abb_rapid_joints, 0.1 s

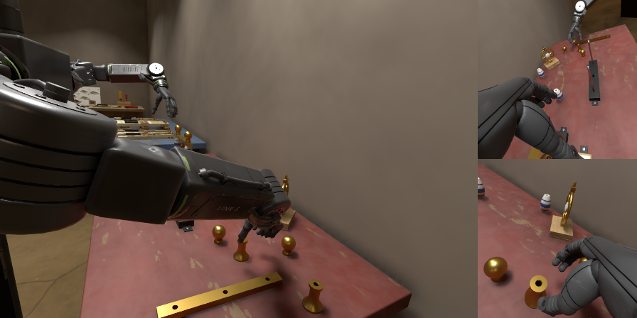R joints 76 59 -98 87 121 -36 -16, 541 -221 74, -22 38 -90, 86 50 0, 46, tips 13 10 104, 20 69 105, 5 69 106, -9 34 55, -18 32 50. L joints 48 99 -43 98 135 -81 -44, 370 422 277, -22 -19 -95, -65 76 0, 81, tips 13 10 103, 18 -89 104, 3 -90 105, -11 -90 102, -24 -88 86. Torso joints 719. Camera 336 -674 386, 33 91 -27, 94 -32 7
T_ROB_R: MoveAbsJ [76.2,58.5,-97.9,86.6,120.7,-36.0,-15.6], vmax, fine, tool0;
T_ROB_R: g_MoveTo 46.3;
T_ROB_R: Set_thumb [12.7,9.9,104.5];
T_ROB_R: Set_index [19.7,68.7,105.1];
T_ROB_R: Set_middle [5.2,68.9,105.6];
T_ROB_R: Set_ring [-8.5,34.1,55.3];
T_ROB_R: Set_little [-17.5,32.4,49.7];
T_ROB_L: MoveAbsJ [47.9,99.1,-42.5,97.8,134.9,-80.5,-44.0], vmax, fine, tool0;
T_ROB_L: g_MoveTo 80.6;
T_ROB_L: Set_thumb [12.7,10.4,103.3];
T_ROB_L: Set_index [17.7,-89.0,104.3];
T_ROB_L: Set_middle [3.3,-89.5,105.3];
T_ROB_L: Set_ring [-10.5,-90.1,102.1];
T_ROB_L: Set_little [-23.6,-87.9,85.7];
Set_torso [718.9];

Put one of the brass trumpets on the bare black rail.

T_ROB_R: MoveAbsJ [74.0,57.2,-98.9,86.4,120.6,-32.8,-16.4], vmax, fine, tool0;
T_ROB_R: g_MoveTo 46.6;
T_ROB_R: Set_thumb [12.8,9.6,104.6];
T_ROB_R: Set_index [19.7,69.1,105.5];
T_ROB_R: Set_ring [-8.6,33.7,55.6];
T_ROB_R: Set_little [-17.2,32.4,49.5];
T_ROB_L: MoveAbsJ [47.8,99.1,-42.6,97.8,134.9,-80.4,-44.1], vmax, fine, tool0;
